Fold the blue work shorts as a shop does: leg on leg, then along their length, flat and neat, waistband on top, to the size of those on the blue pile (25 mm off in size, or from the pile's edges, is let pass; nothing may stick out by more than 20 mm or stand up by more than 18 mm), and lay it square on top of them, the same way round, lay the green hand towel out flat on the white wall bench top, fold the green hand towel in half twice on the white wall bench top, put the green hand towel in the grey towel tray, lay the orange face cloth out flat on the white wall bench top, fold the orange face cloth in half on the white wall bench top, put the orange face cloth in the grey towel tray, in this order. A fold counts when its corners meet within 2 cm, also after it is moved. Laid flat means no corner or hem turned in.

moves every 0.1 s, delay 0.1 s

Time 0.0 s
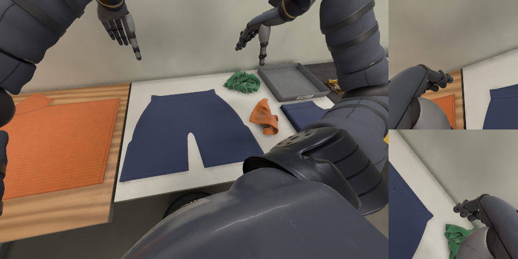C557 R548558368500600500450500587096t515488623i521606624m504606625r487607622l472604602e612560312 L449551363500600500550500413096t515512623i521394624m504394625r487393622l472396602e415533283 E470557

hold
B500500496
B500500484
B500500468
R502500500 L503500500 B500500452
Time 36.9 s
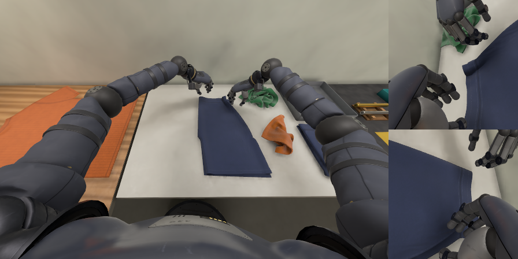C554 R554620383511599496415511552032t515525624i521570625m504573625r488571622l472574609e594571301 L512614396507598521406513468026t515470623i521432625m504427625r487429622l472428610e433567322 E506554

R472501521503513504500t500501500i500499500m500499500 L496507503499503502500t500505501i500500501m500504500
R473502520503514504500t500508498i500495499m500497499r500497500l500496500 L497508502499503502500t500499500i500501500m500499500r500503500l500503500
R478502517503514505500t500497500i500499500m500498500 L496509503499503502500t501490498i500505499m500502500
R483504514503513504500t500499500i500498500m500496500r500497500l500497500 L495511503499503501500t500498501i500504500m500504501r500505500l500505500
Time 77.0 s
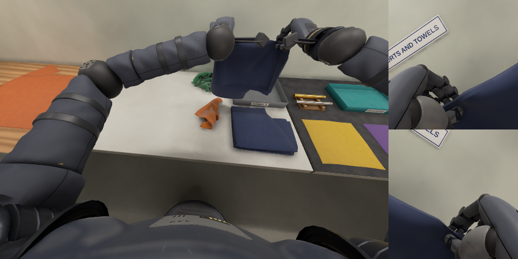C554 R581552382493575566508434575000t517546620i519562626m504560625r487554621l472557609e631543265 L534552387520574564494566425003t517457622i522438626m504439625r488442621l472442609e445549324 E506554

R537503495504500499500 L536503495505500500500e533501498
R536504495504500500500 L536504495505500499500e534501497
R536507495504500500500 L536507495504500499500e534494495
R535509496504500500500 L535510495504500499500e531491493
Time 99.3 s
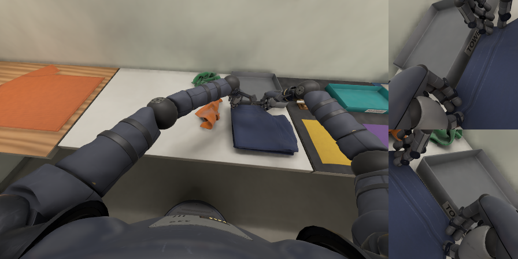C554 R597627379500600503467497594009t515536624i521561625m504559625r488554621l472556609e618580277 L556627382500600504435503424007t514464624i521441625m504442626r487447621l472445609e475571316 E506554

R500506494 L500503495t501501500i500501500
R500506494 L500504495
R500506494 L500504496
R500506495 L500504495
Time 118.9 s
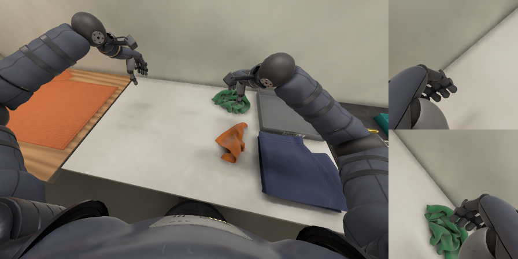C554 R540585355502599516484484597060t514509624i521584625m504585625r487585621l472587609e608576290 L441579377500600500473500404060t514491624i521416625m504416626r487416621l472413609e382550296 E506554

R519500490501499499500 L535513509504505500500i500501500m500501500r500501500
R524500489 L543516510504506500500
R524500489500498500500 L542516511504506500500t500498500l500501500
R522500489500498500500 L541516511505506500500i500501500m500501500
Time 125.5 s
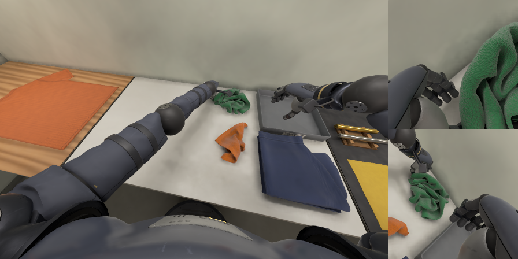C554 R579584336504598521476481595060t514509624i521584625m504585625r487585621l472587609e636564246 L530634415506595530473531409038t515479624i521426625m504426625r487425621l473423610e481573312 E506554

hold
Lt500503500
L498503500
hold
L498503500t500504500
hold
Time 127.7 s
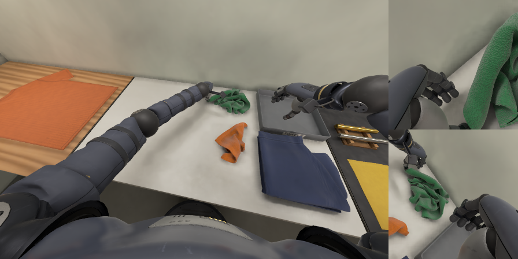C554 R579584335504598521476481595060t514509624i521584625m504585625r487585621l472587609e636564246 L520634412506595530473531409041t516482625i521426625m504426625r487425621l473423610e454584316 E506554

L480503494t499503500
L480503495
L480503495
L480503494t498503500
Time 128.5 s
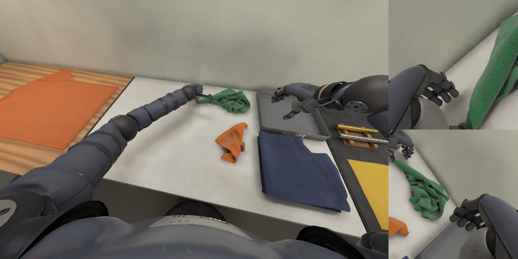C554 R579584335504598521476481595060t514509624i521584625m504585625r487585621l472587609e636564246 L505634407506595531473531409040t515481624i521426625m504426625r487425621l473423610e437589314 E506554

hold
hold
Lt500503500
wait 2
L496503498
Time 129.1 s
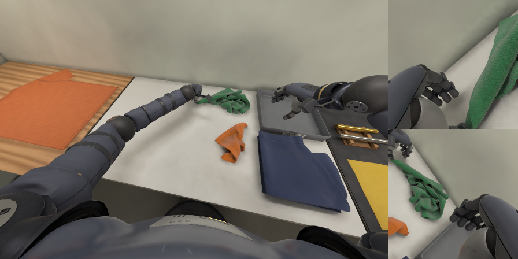C554 R579584335504598521476481595060t514509624i521584625m504585625r487585621l472587609e636564246 L505634407506595530473531409040t515481624i521426625m504426625r487425621l473423610e437589314 E506554

L493503495
L489503492e485501497
L486503490t500504501
L483503488
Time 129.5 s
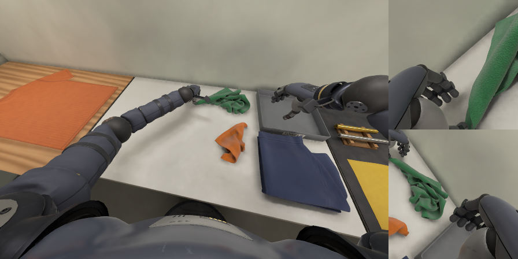C554 R579585335504598521476481595060t514509624i521584625m504585625r487585621l472587609e636564246 L501634404506595530473531409039t515480624i521426625m504426625r487425621l473423610e431590313 E506554

L481503486
L479503484
L478503483t499505501
L477503482
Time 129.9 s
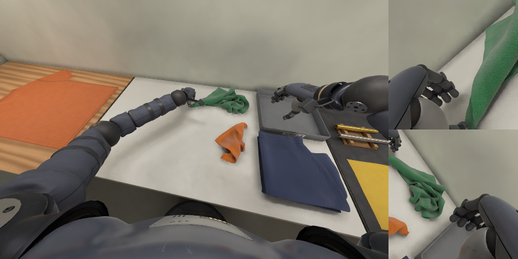C554 R579585335504598521476481595060t514509624i521584625m504585625r487585621l472587609e636564246 L493634398506595531473531409039t515480624i521426625m504426625r487425621l473423610e421592309 E506554

L476503482t499506501
L475503481
L475503481
L476504482e473498486
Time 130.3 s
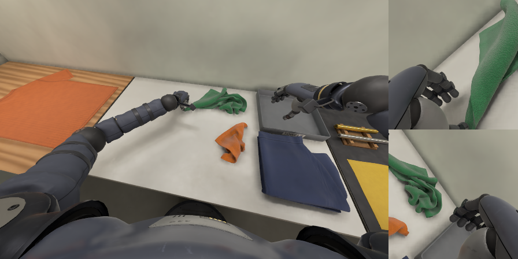C554 R579585335504598521476481595060t514509624i521584625m504585625r487585621l472587609e636564246 L483634390506595531473531409040t515481625i521426625m504426625r487425621l473423610e409592303 E506554

L477504483t499505500e475496487
L480504484
L483504486
L489503492
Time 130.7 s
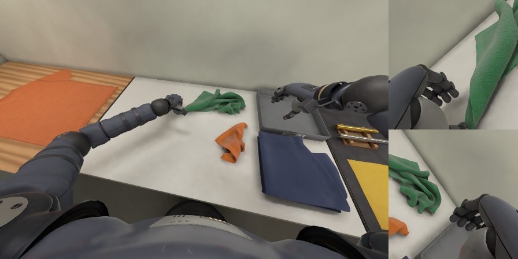C554 R579585335504598521476481595060t514509624i521584625m504585625r487585621l472587609e636564246 L475634383507595531473531409039t515480624i521426625m504426625r487425621l473423610e400591298 E506554

L495503497
hold
Lt499505500
hold
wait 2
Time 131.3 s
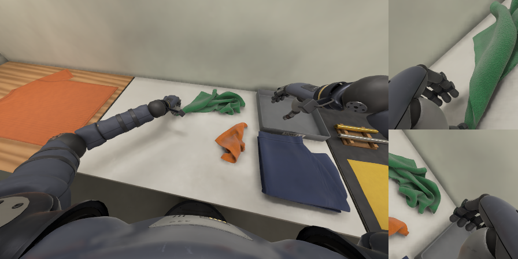C554 R579585335504598521476481595060t514509624i521584625m504585625r487585621l472587609e636564246 L474634383506595530473531409040t515481624i521426625m504426625r487425621l473423610e399591298 E506554

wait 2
L498500500
L495485500
L492468501501501501500t500506500i500498500m500498500r500498500l500498500
L490463501503506502500t501501500
L487469501504512504500t501500500i500496500m500496500r500496500l500496500
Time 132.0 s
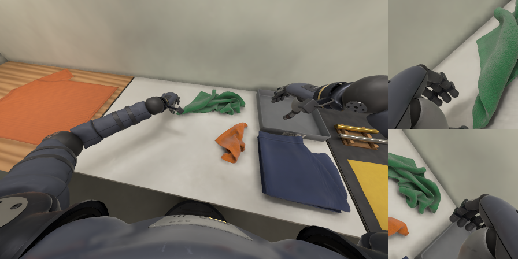C554 R579585335504598520476481595060t514509624i521584625m504585625r487585621l472587609e636564245 L472625383506595531471532410046t514486624i521425625m504425625r487424621l473422610e395586298 E506554

L481470501505515505500
L475467501506515505500t500501500i500496500m500496500r500496500l500496500
L472466500505514504500t500501500e474466489
L471466500504513504500t500502500i500497500m500497500r500497500l500497500
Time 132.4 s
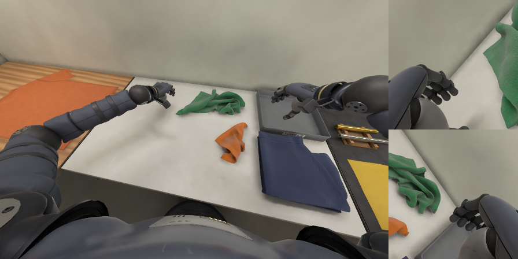C554 R579585335504598520476481595060t514509624i521584625m504585625r487585621l472587609e636564245 L463612383506593537450535421050t515486624i521421625m504421625r487420621l473418610e385573294 E506554

L470465501504512504500t500502500
L472468501504511504500
L483480501502507502500
L494493500
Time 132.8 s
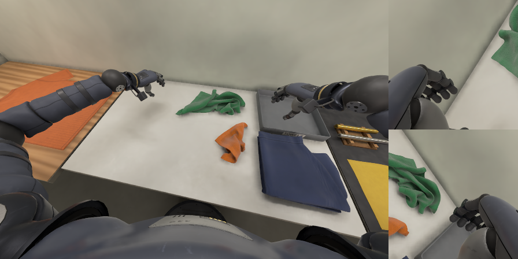C554 R579585335504598520476481595060t514509624i521584625m504585625r487585621l472587609e636564246 L451597384507591542436537432054t515488624i521419625m504419625r487418621l473416610e378563289 E506554

L500500500500500500500
hold
hold
hold
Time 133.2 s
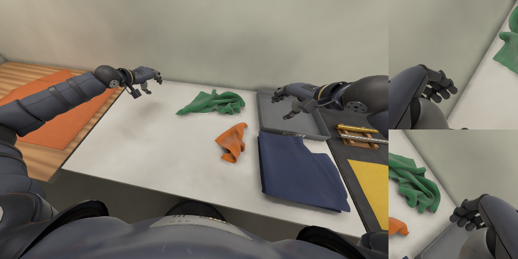C554 R579585335504598520476481595060t514509624i521584625m504585625r487585621l472587609e636564245 L451597384508591542436537433054t515488624i521419625m504419625r487418621l473416610e377563289 E506554

hold
L500501500
hold
hold
hold
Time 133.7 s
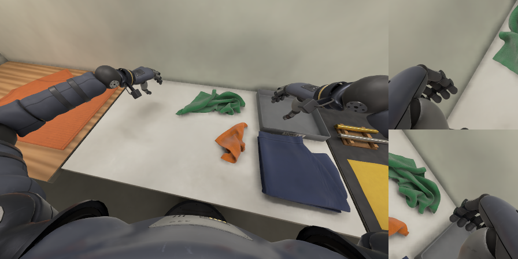C554 R579585335504598520476481595060t514509624i521584625m504585625r487585621l472587609e636564246 L451597384508591542436537433054t515488624i521419625m504419625r487418621l473416610e377563289 E506554

B500500504
B500500517
B500500534
R498500501 L497501500 B500500551
L496501499 B500500561
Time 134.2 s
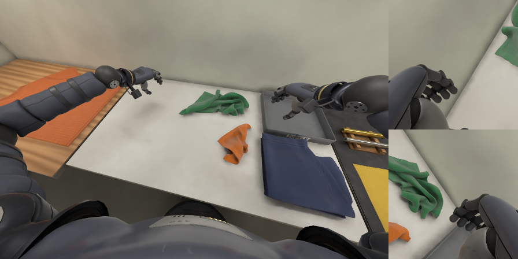C554 R579585335504598521476481595060t514509624i521584625m504585625r487585621l472587609e635564249 L451597384508591542435536433054t515488624i521419625m504418625r487418621l473416610e375563286 E506554

B500500565
R499499500 B500500563
B500500556
R501500499 B500500545
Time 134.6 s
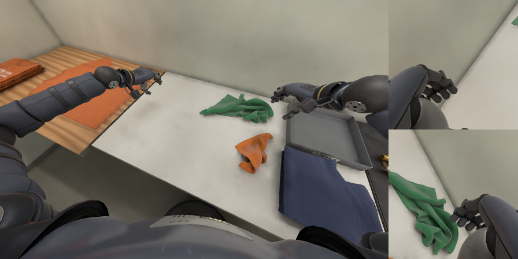C554 R579584336504598520476481595060t514509624i521584625m504585625r487585621l472587609e636564249 L450597383508591542436537433054t515488624i521419625m504418625r487418621l473416610e376563286 E506554

B500500529
L502499500
R502500499 L503499501
hold
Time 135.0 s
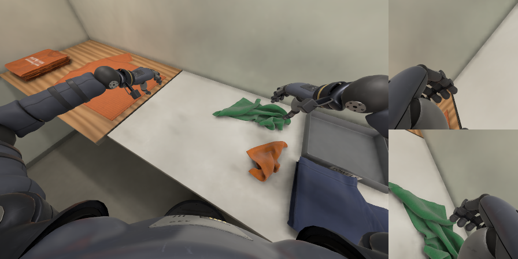C554 R579584336504598520476481595060t514509624i521584625m504585625r487585621l472587609e637564246 L451597384508591542436537433054t515488624i521419625m504418625r487418621l473416610e378563289 E506554

hold
hold
R499501502t501501500i500499500m500499500r500499500l500499500
R499507515499501500500
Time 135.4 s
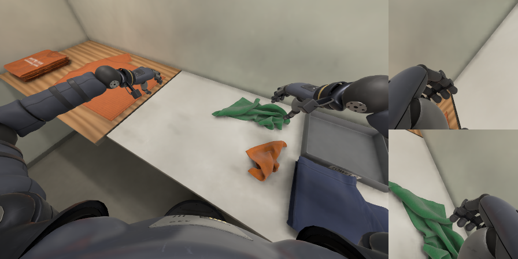C554 R579584335504598521476481595060t514509624i521584625m504585625r487585621l472587609e636564246 L451597384508591542436537433054t515488624i521419625m504418625r487418621l473416610e378563289 E506554

R499514530498503501500m501500500r500498500l500498500
R499518537498504501500t500506500i500498500m500499500
R498518538498504501500t500502500i500498500m500497500r500498500l500498500
R498517536498503501500t500507500i500496500m500498500
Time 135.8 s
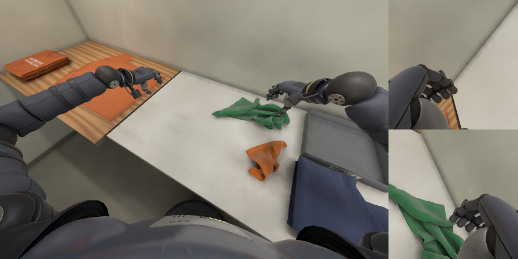C554 R579591348504598517480484597056t515512624i521583625m504584625r487583621l472585609e630573259 L451597384508591542436536433054t515488624i521419625m504418625r487418621l473416610e377563288 E506554

R498516536498503500500t500501500i500498500m500497500r500498500l500498500
R498517536498504500500t500505500i500497500m500499500
R498518537498504501500t500499500m500497500r500498500l500498500
R499518536498504501500t500503500i500498500m500499500r500498500
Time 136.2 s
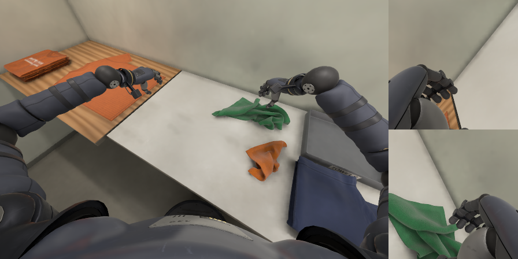C554 R577598363503599513485487598049t515516624i521580625m504581625r487581621l472583609e622578272 L451597384508591542436536433054t515488624i521419625m504418625r487418621l473416610e377563289 E506554

R499518535497504501500t500499500i500498500m500497500r500497500l500498500
R499518536497505501500t500504500i500498500m500499500
R498519536497505501500t500501500i500497500m500497500r500497500l500497500
R498520535497505501500t500505500i500497500m500499500
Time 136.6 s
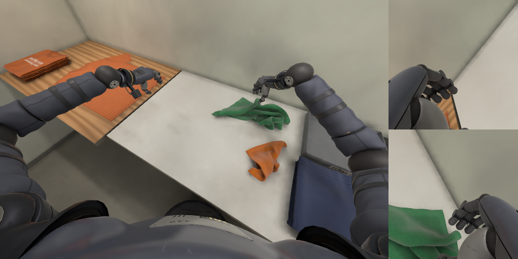C554 R577606379502600508492492599046t515518624i521577625m504579625r487578621l472581609e612581283 L451597384508591542436536433054t515488624i521419625m504418625r487418621l473416610e377563289 E506554

R499522534497506501500t500513498i500493499m500496499r500497500l500497500
R500524531497506501500t500502500i500499500m500499500
R500528528497505501500t500509498i500494499m500496499
R501531526t500493501i500502501m500499501
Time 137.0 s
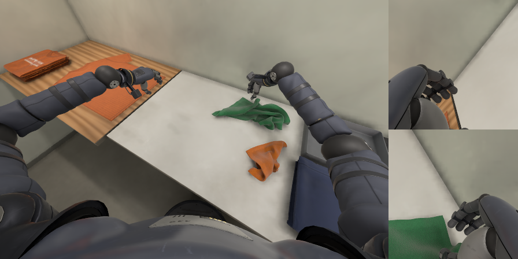C554 R576616393501600502500498600035t515525624i521573625m504576625r487576621l472578609e600581293 L451597384508591542436536433054t515488624i521419625m504418625r487418621l473416610e377563289 E506554

R501533523
R501534519501501500500
R501533515i500501500
R501521509
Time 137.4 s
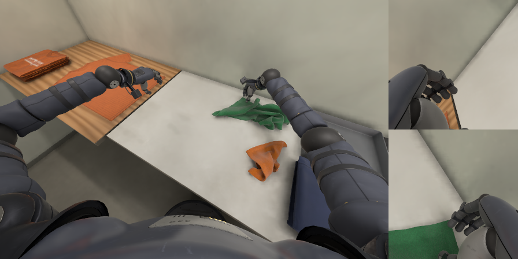C554 R576631402500600500502500600040t515520624i521574626m504575626r487575621l472577609e589583299 L451597384508591542436536433054t515488624i521419625m504418625r487418621l473416610e377563289 E506554

R501507503
hold
hold
hold
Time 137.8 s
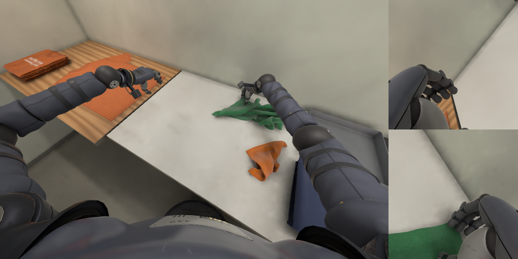C554 R576635403500600501502499600040t515519624i521574626m504575626r487575621l472577609e588583300 L451597384508591542436537433054t515488624i521419625m504418625r487418621l473416610e377563289 E506554

hold
hold
R499499500
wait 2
R500500501
hold
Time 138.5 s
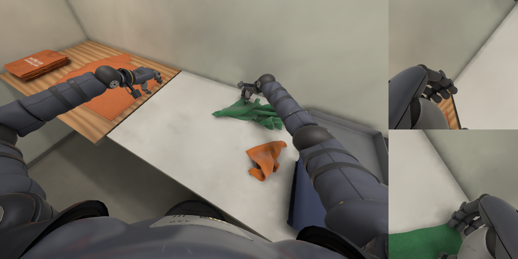C554 R576634403500600501502499600040t515519624i521574626m504575626r487575621l472577609e588583300 L451597384508591542436537433054t515488624i521419625m504418625r487418621l473416610e377563289 E506554

R500501500
R500502499
R500503499
R500502500
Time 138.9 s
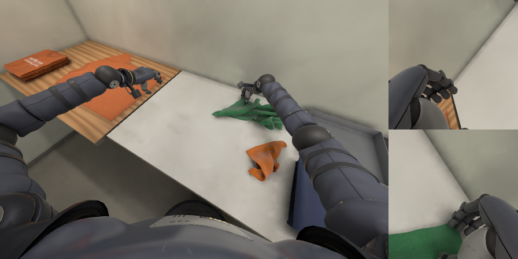C554 R576635403500600501502499600040t515519624i521574626m504575626r487575621l472577609e588583300 L451597384508591542436537433054t515488624i521419625m504418625r487418621l473416610e377563289 E506554

R500502500
hold
R500502500
hold
R500502500t499500500
